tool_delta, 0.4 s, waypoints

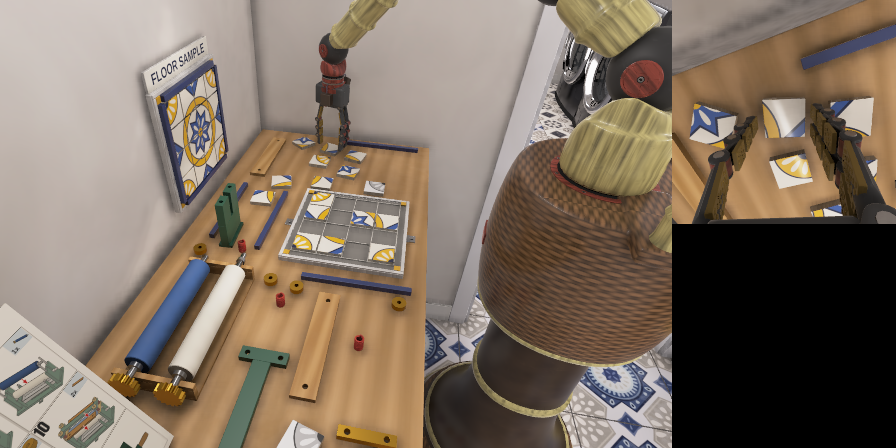R 5 608 1206, 0 100 -1, 89 0 -46, 66. Base. Camera 646, 2 62 79, 100 -3 0

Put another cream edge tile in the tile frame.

R500500512 B500500500
